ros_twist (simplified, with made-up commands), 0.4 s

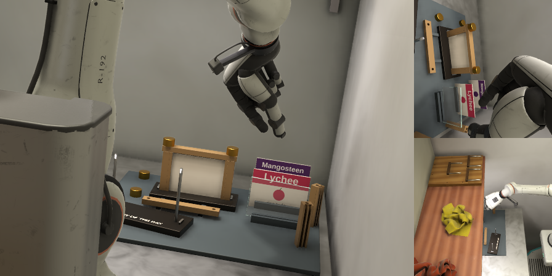R 602 -220 238, 22 -51 -83, 82 56 -12, 20, tips 21 37 177, 22 96 179, 9 62 105, -14 57 94, -31 56 85. Base. Camera -702 -246 563, 96 11 -27, 14 -98 12

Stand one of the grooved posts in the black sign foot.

twist: {linear: {x: 0.122, y: -0.142, z: -0.131}, angular: {x: 0.03, y: 0.01, z: 0.10}}
gripper: {position: 0.020}
thumb: {thumb_x: 0.000, thumb_y: 0.000, thumb_z: 0.000}
index: {index_x: 0.000, index_y: 0.000, index_z: 0.000}
middle: {middle_x: 0.000, middle_y: 0.000, middle_z: 0.000}
ring: {ring_x: 0.000, ring_y: 0.000, ring_z: 0.000}
little: {little_x: 0.000, little_y: 0.000, little_z: 0.000}
cmd_vel: {linear: {x: 0.000, y: 0.000}, angular: {z: 0.000}}
